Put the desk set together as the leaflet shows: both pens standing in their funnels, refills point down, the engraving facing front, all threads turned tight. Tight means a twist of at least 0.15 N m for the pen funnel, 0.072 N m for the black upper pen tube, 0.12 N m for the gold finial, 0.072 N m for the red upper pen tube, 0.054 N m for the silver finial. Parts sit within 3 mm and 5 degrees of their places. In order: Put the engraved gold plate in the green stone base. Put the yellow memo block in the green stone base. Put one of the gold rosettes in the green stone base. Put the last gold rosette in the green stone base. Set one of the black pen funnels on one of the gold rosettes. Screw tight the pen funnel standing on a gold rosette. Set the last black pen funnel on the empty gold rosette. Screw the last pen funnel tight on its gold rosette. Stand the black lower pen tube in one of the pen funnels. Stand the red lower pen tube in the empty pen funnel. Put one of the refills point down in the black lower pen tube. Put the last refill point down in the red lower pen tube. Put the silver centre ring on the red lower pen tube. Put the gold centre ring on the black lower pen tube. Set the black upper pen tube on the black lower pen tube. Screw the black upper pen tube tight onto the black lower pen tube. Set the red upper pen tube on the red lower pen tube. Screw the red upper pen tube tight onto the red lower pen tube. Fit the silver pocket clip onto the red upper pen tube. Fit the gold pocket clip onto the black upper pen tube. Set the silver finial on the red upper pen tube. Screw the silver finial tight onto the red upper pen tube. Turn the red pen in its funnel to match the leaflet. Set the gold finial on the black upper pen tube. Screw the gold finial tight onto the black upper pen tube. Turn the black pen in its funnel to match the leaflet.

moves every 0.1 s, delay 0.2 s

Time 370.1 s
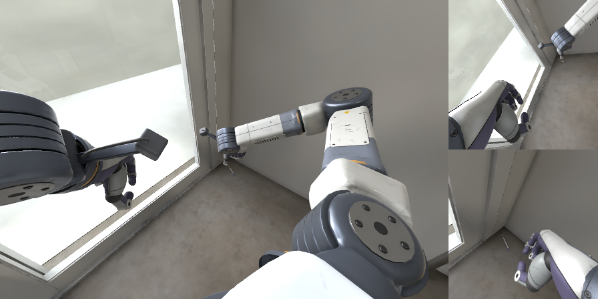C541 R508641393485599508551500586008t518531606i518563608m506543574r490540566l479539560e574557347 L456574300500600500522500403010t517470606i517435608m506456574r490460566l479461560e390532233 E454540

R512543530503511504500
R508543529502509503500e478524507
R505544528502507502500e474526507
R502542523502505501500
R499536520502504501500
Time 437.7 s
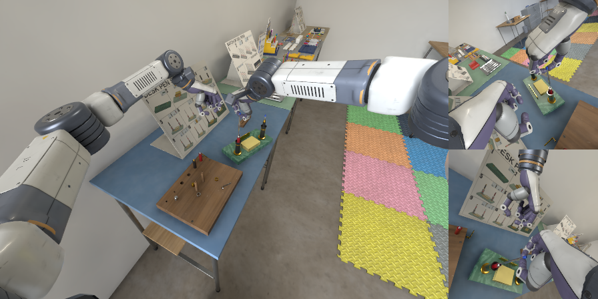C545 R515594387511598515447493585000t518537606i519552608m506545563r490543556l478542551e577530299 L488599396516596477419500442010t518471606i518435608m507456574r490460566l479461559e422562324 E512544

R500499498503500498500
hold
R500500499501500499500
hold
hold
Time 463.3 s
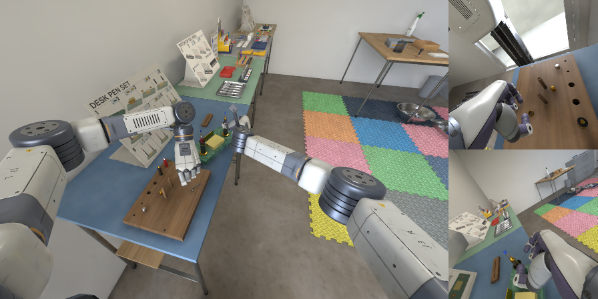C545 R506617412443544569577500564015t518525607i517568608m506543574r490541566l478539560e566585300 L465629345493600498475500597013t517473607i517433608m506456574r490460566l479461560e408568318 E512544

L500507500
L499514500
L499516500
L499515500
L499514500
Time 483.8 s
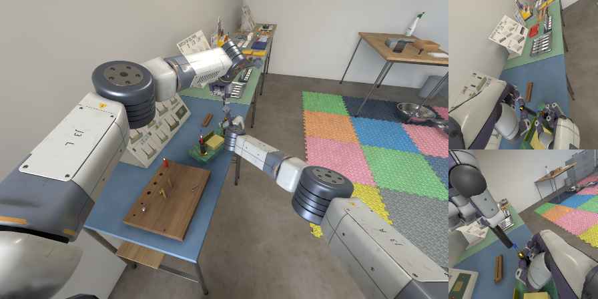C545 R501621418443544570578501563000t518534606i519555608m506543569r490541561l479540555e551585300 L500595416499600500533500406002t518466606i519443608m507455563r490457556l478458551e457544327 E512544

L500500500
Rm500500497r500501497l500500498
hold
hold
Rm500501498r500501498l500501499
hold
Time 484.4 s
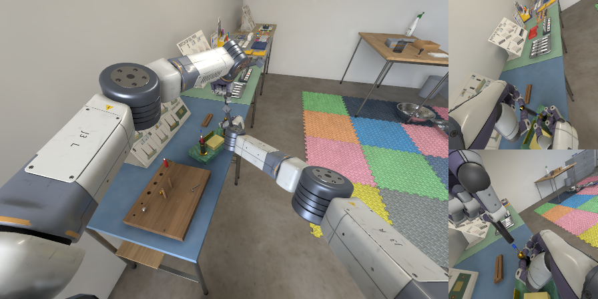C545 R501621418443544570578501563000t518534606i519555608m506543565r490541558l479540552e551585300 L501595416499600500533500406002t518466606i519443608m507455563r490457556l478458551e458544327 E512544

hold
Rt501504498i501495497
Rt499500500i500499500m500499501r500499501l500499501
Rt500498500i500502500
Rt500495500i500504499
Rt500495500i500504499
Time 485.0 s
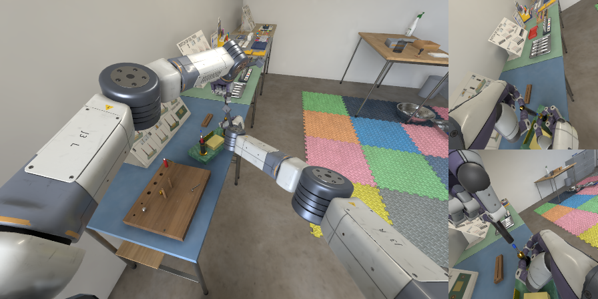C545 R501621418443544570578501563002t518533606i519557609m506544564r490541557l478540552e551585300 L501595416499600500533501406002t518466606i519443608m507455563r490457556l478458551e458544327 E512544

hold
Rt500501500i499504500m500500504r500500503l501500502
Rm500500506r500499504l501498503
Rm500500506l501499505
Rm500500506r500498503
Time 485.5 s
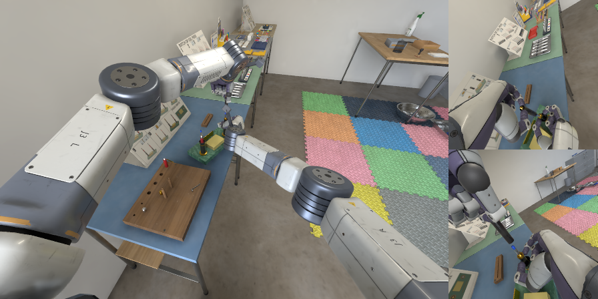C545 R501621418443544570578501563008t518530606i518562608m506543567r490541560l479539554e551585300 L501595416499600500533500406002t518466606i519443608m507455563r490457556l478458551e458544327 E512544

Rm500500505r500499503
Rl500500502
Rr500500502
Rr500500502
R501499499l500501501
Rt500505500i500495500r500501502
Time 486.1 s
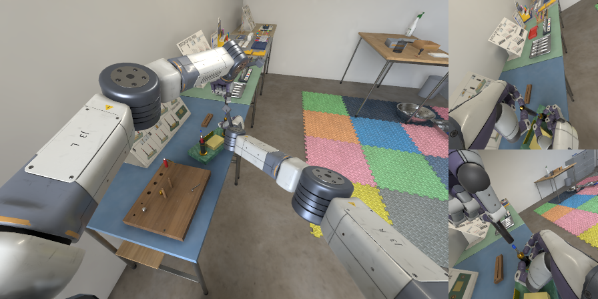C545 R501621418443544570578501563007t518531606i518563608m507543574r490539564l479538559e551585300 L501595416499600500533500406002t518466606i519443608m507455563r490457556l478458551e458544327 E512544

hold
Ri501495500
Rt500498500i501495500
Ri501495500
Rt500500499i500498499r500500499 Lt500492496i501511493
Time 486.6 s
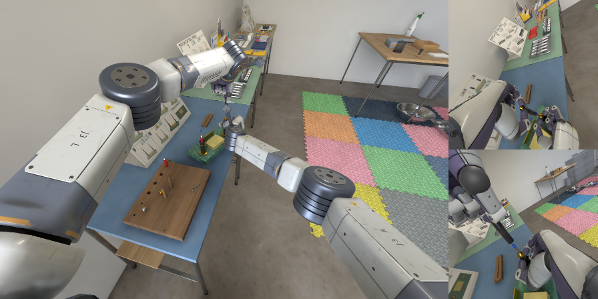C545 R501621418443544570578500563002t518534607i519558608m507543574r490540566l479539559e552585300 L501595416499600500533500406002t518466606i519443608m507455563r490457556l478458551e458544327 E512544

Rt500506497i500497497m500500498r500500497l500500498
Rt501511495i501494495m500500497l501500497
Rt501509496r500500497
Rt501510496i502491496m500500497r500500497l501501497
Rm500500497
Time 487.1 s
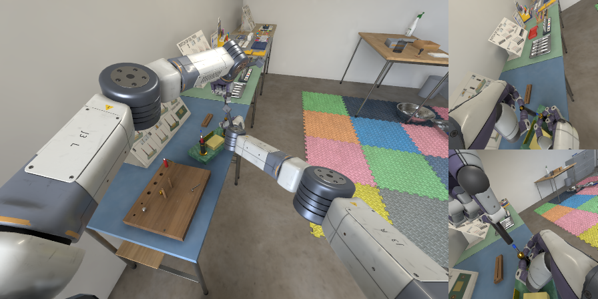C545 R501621418443544570578501563001t518534606i519557608m507543572r491540564l479539557e552585300 L501595416499600500533500406002t517466606i518443608m507455563r490457556l478458551e458544327 E512544

Rm500500497r500500497l500500498
Ri501491495m500500497r500500497l500500498
L501501500501500501500
Rm500500497r499501497l500501498 L502504501504500502500
L502505501504500502500
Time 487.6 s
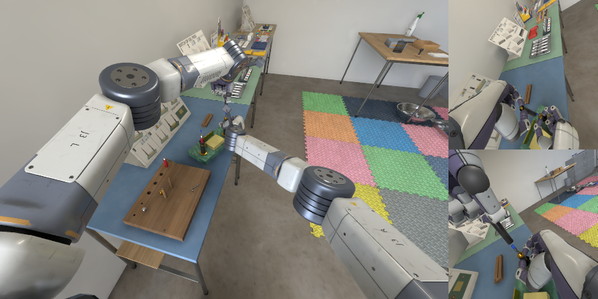C545 R501621418443544570578501563000t518535606i519556608m507543567r491540559l479540554e552585300 L501595416499600500533501406002t517466606i518443608m507455563r490457556l478458551e458544327 E512544

Rm500500497l500501498 L500505500
L500505500
Rm500501498r500501499l500501499 L500506500
L500506500
L499507500
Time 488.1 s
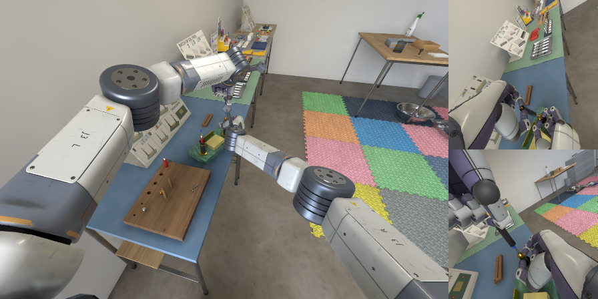C545 R501621418443544570578500563000t518535606i519556608m507544564r490541557l478541551e552585300 L501598416497600504533505406002t517466606i518443608m507455563r490457556l478458551e457545327 E512544

Rm500501499r500502499 L499508500
L500508500
L500507500
L500505500
L500504500
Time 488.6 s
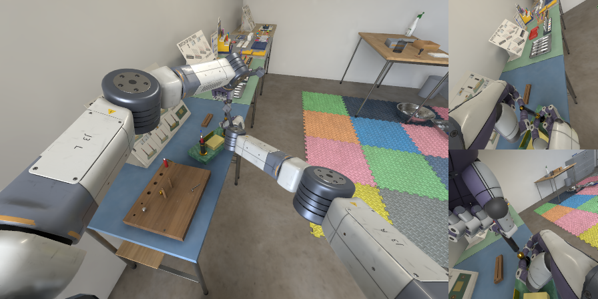C545 R501621418443544570578501563001t518535606i519556608m507545562r490543556l478542551e552585300 L501602416497600504533505406002t517466606i518443608m507455563r490457556l478458551e457547327 E512544

hold
hold
hold
L500500500501501500500
L499501499
L499502499501500499500
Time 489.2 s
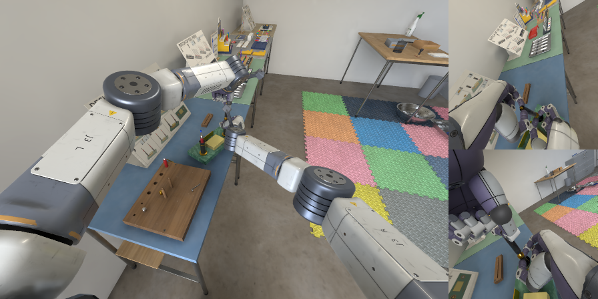C545 R501621418443544570578501563001t518534606i519556608m507545562r490543556l478542551e552585300 L501603416497600504533505406002t517466606i518443608m507455563r490457556l478458551e456547327 E512544

L500502500
L500503500
hold
L500501500
hold
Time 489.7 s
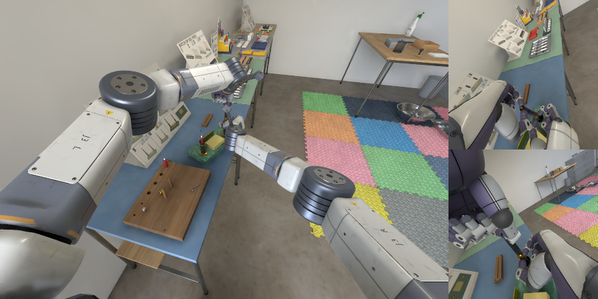C545 R501621418443544570578501563001t518534606i519556608m507545562r490543556l478542551e552585300 L501604416498600506533506406002t517466606i518443608m507455563r490457556l478458551e455548327 E512544

hold
Rt502511494i502490493m500500501 L500501501499521501500t501490496i503513491e479495500
Rt503515491i503486490 L501501501499541501500t502486493i504516488
R500500500t502516491 L499500501499545500500t502485493i504517488
Rt502517491i501485490 L500500501499541499500
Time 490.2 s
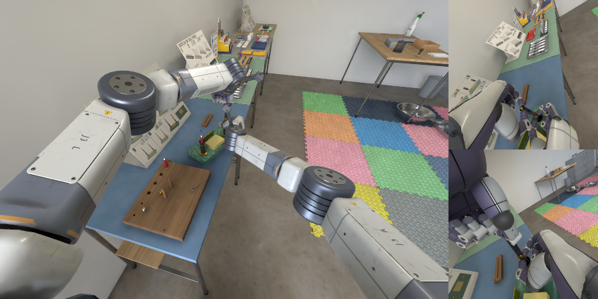C545 R501621418443544570578501563001t518535606i521556608m507545563r490543556l478542551e551585300 L501604416498600505512505401002t517466606i518443608m507455563r490457556l478458551e447547328 E512544

Rt502516492 L501500502499539499500
Rt502512495i502488493m500500499 L501500501500537499500
Rt502513494i503487492 L500500501500536499500
Rt502514493 L500500501500527500500t501492496i502509494
Rt502515492i501486490 L501500501500513500500t500500499i500501500
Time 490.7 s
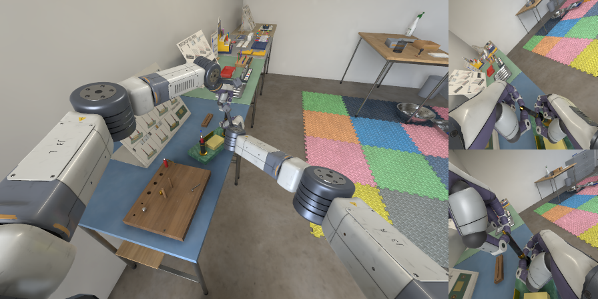C545 R501621418443544570578500563000t518535606i521555608m507545563r490543556l478542551e552585300 L501604417501600504443504418002t517466606i518443608m507455563r490457556l478458551e441556328 E512544

Rt502516492i503485490 L501500500t500502500i500498500
Rt503516491i504485489 Lt500505500i500496500
L500500500499499501500t500506501i499493499m500501503r500501502l500501501
L501500500498500504500t500505500i499494499m500501506r500504504l501502505
L502499499498492504500t500499500r500501505l500501504
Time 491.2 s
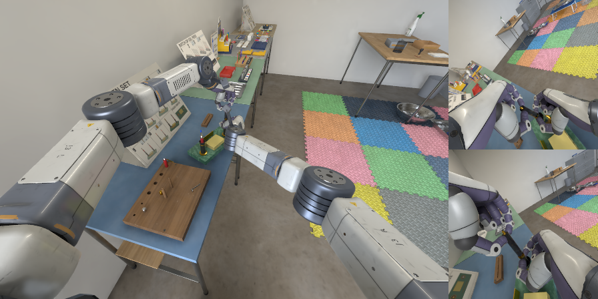C545 R501621418443544570578500563000t518535606i519556608m507545562r490543556l478542551e552585300 L502604417502600503429504429006t517469606i518441608m507455563r490457556l478458551e445557328 E512544

L501499499499477502500i500499500m500500506r500501503l501502504e492486500
L499499499500467501500m500500506r499499505l500501504
L498500499501462500500t500499500i500501500l501501504
L500500499501459500500t500497500i500503500r500501505l500500504
L501500499501457500500t500496500i500505500
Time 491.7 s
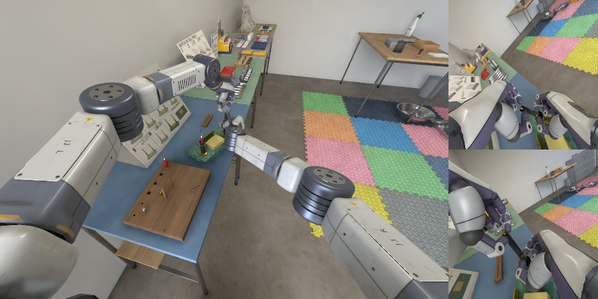C545 R501621418443544570578500563000t518535606i519556608m507545562r490543556l478542551e552585300 L501604417498600500458499409009t517470606i518436608m507457572r490459562l478461557e444550328 E512544

L501499499501456500500i501505500e536491498
L500500499501456500500t500497500i501505500
L501499500501458500500t500503500i501505500
L501500499501469500500i500505500
L501500498500485500500i500503500
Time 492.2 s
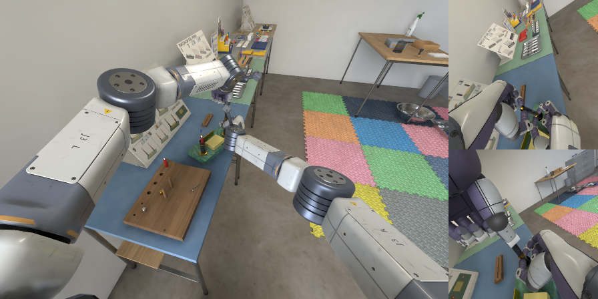C545 R501621418443544570578500563000t518535606i519556608m507545562r490543556l478542551e552585300 L501604416498600501528501404003t517467607i518441608m507457574r490460566l478461560e457547327 E512544

L500501499499505501500t501493497i501504497m500500499r500500499l501500499
L500501500499524501500t501488495i501507495m500500497r500500497l501500497
L500500501499537500500t501491497i501506496e452487507
L501500501499543500500t501493497i502508496m500500497r500500497
L501500500499544500500t500492496i502510494m500500497r500500497l501500497
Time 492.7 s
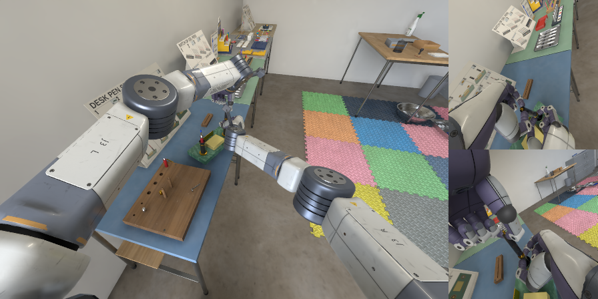C545 R501621418443544570578500563000t518535606i519556608m507545562r490543556l478542551e552585300 L501604416497600501533502405002t518467606i518444608m507457572r490460564l479461558e457547327 E512544

L501501500499543499500t500490495i502511493m500500497
L501501501499541499500t500488494i502513491m500500497r500500497
L501501501499539500500t500487493i503515490m500500497r500500497l500500498
L502501501499537500500t501486492m500500497l500500498
L502501500499531500500t500491496i501510494m500500499r500500499l500500499
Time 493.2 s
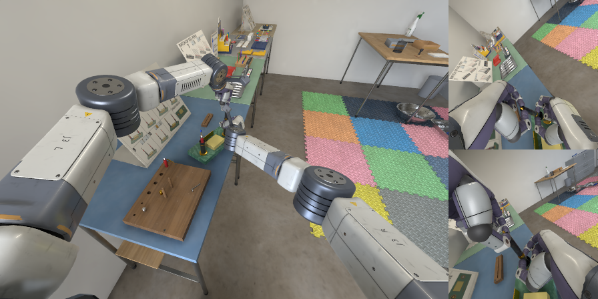C545 R501621418443544570578500563000t518535606i519556608m507545562r490543556l478542551e552585300 L501604417497600501456499410001t518466606i519443608m507456567r491460560l480461555e444552328 E512544

L501501500500516500500t500499499i500502499m500500501r500500501l500500501
L501501500500504500500t500502500i499498500m500500502
L500501500t500505502i500496500
L500500500500494500500t500506501i499495500r500500501
Rt502516492i504484488 L499500500501480500500t500504501e484488501
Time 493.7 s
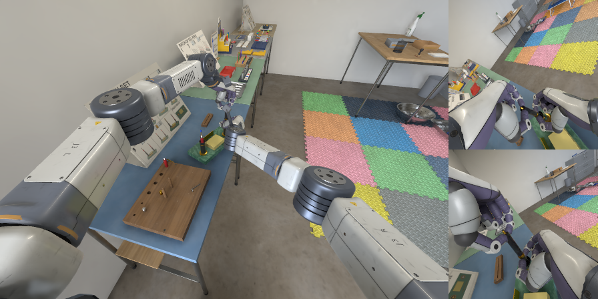C545 R501621418443544570578500563000t518535606i519556608m507545562r490543556l478542551e552585300 L502604417498600501428499430003t519467606i519442608m507457567r491460560l479461554e449556328 E512544

L499499500501468500500t500500499i500496500m500500502r500500502l500500502
L499500499501463500500m500500504r499499504
L501500499501461500500t499498499i500499499m500500505
L501500499501458500500t499495500i500506500m499500505r499499504l500500504
L500499499501456499500t499495500i500505500
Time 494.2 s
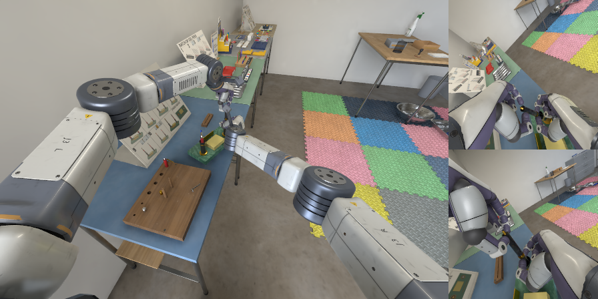C545 R501621418443544570578500563000t518535606i519556608m507545562r490543556l478542551e552585300 L501604417497600501461500408010t518471607i518436608m507457569r491460562l479461556e444550328 E512544

L500499499501456500500i501505500r500500502
L501499499501459500500t500502500i501506500
L501500499501464500500
L501500499500479500500i500506500
L501501499499496501500t501495497i500503497r500500499l501500499
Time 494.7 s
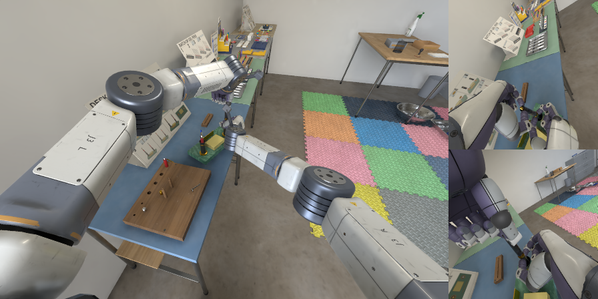C545 R501621418443544570578500563000t518535606i519556608m507545562r490543556l478542551e552585300 L501604417498600501543502410004t517469607i519443609m506457574r490460566l478461560e466549326 E512544

L500501500499517501500t501489495i501508494m500500497r500500497l501500497e476489504
L500500500499533500500t502485493i503512491
L499500500499541500500t501489495i503512492r500500497
L500500500499544500500t501488494i503513491m500500497r500500497l501500497
L501500501498544500500t500487492i503515489m500500497
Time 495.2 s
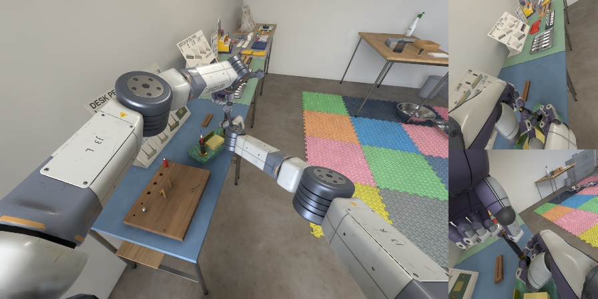C545 R501621418443544570578500563000t518535606i519556608m507545562r490543556l478542551e552585300 L501604416497600501524501403002t518467606i518444609m506457571r490460564l479461557e454547327 E512544

L501500501499542499500t500486492r500500497e479510502
L501500501499540499500m500500497r500500497l500500498
L500500501499538499500m500500497l500500498
L501500501499535499500t501489494i502513491
L501500500500522500500t500496498i500505497m500500501r500500501l501500500
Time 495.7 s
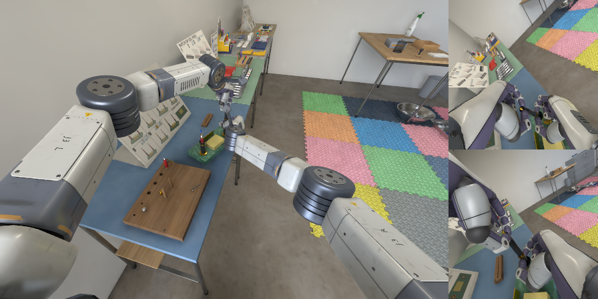C545 R501621418443544570578500563000t518535606i519556608m507545562r490543556l478542551e552585300 L502604417497600500449499414001t518466606i520444609m506457567r490460560l479461554e445553328 E512544

Lt500501500i500499500m500500502l500500501
Lt500503500i501497500
L499500501500497500500t500506501i500495500l500500501
L499500501500485500500t500506501i500492499m500500503r500500502l500500502
L500500500500472499500t500503500i499495499m500500505l500500504
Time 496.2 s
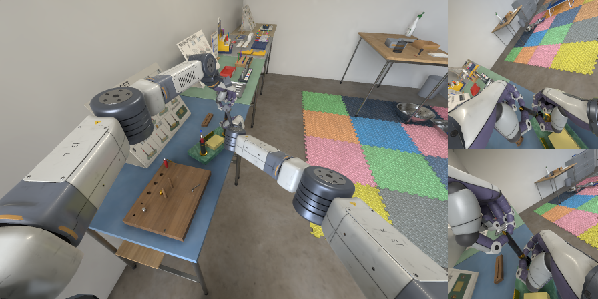C545 R501621418443544570578500563000t518535606i519556608m507545562r490543556l478542551e552585300 L502604417497600501428499430003t518468607i519442609m506457568r490460560l479461554e449555328 E512544

L500500499501465499500t500498499m500500505r500500502e489483499
L500500499501462500500i499500500r500500502l501500503
L500500499501460500500t500494500i500505500m500500502r500500504l501500502
L501500499501457500500e527488498
L500500499501455500500i500505500l500500501
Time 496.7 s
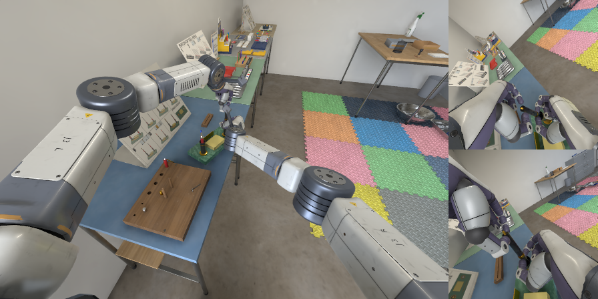C545 R501621418443544570578500563000t518535606i519556608m507545562r490543556l478542551e552585300 L501605417498600500477500403009t518470606i518436608m506457573r490460563l479461558e447548328 E512544

L501499499501457500500t499503500i500505500
Rt502515493 L501500499501460500500t500503499i501505500
L501500499500473500500i501505500
Li501505500
L500501499499509501500t500499500i500501499
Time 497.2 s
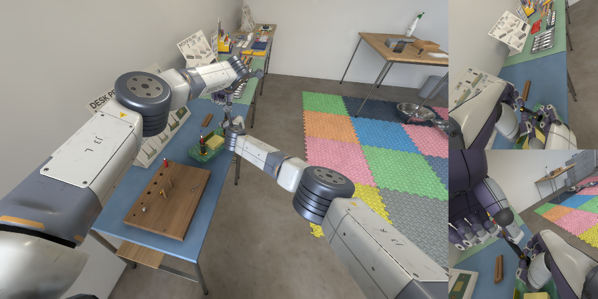C545 R501621418443544570578500563000t518535606i519556608m507545562r490543556l478542551e552585300 L501604417498600501550502413005t517470607i519444608m506457574r490460566l479461559e468550325 E512544

L500500500499526501500t501492497i501506495m500500498r500499498l500500499e462485506
L500500500499537500500t501486494i502511492m500500497r500500497l500500497
L500500500499542500500t502484492i503514490m500500497l501500497
L501500501499544500500t501486492m500500497r500500497
L501501501499544499500t501485491i504517489m500500497r500500497l501499498
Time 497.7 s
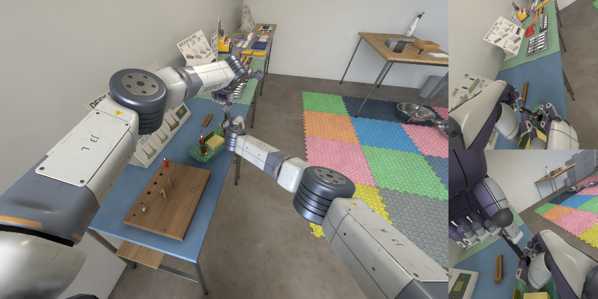C545 R501621418443544570578500563000t518535606i519556608m507545562r490543556l478542551e552585300 L501604417497600501516501401002t518468606i519444608m506457572r490460564l479461558e452546327 E512544

L501501501499542499500t500485491m500500497l501500498
L500501501499539500500m500500497r500500497l500500498
L501501501499536500500m500500497l500500498
L501501500499529499500
L500501500499515499500m500500497r499499498l500499498
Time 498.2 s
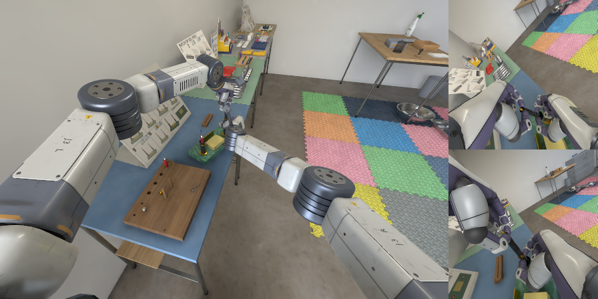C545 R501621418443544570578500563000t518535606i519556608m507545562r490543556l478542551e552585300 L502604417497600501443499418002t519467607i518444609m506457567r491460560l479461554e446554328 E512544

hold
L500501500500500500500t500486491m500499498r500499498l500499498
Li504517489
Lt499487492i503516490m500499499r500499499l500499499
Lt499493496i502509495
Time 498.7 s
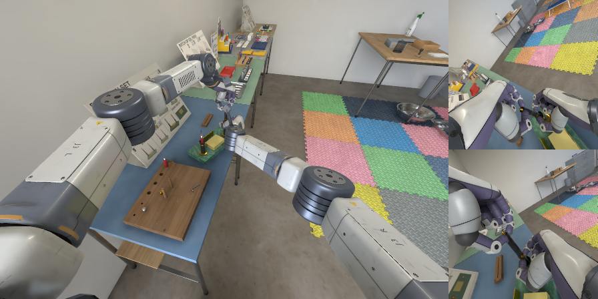C545 R501621418443544570578500563000t518535606i519556608m507545562r490543556l478542551e552585300 L502604417498600501428499431002t519467607i518444609m506456564r490459557l479459552e449556328 E512544

L499500499t500499500i500501500m500501500r500500501l500500501
R501500500 L499500499500499500500t500502500i499498500m500501501
Lt501505501i499496500
L500500500500492500500t500507501i499491499m500500503r500501502l500501501e494494500
L500500500500479500500t499504499m500500506r500501504l501501504
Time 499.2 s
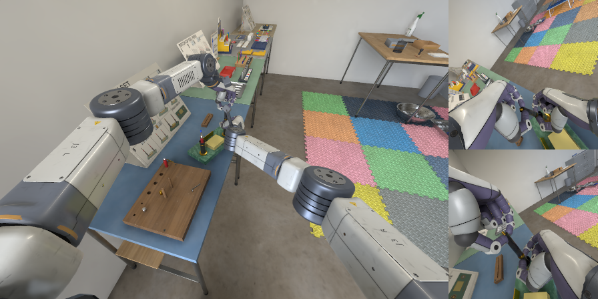C545 R501621418443544570578500563000t518535606i519556608m507545562r490543556l478542551e552585300 L502604417498600501428499430003t519467607i518443609m506456563r490459557l478459552e448556328 E512544

L500499499501468500500t499499499m500500506l500501503
L500499499501463500500i500500499m500500506r500501503l500501503
L500500499501461499500m500500505r499500505l500501504e509482500
L501500499501458499500t500494500i501505500m500500504
L501500499501456500500t500495499
